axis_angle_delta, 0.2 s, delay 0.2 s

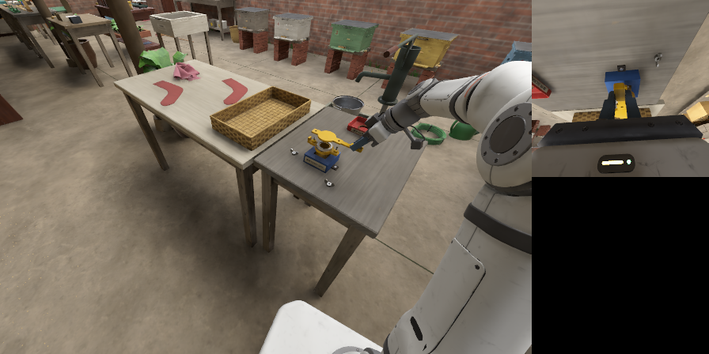R 615 193 126, 11 49 -86, -98 21 -1, 17. Base. Camera -7 189 536, 61 34 -72, 49 -87 0

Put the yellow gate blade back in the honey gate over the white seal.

position: -0.5 -0.1 -0.8; rotation: -0.37 0.92 0.14 0.2; gripper: 0.0
base: 0.0 0.0 0.0
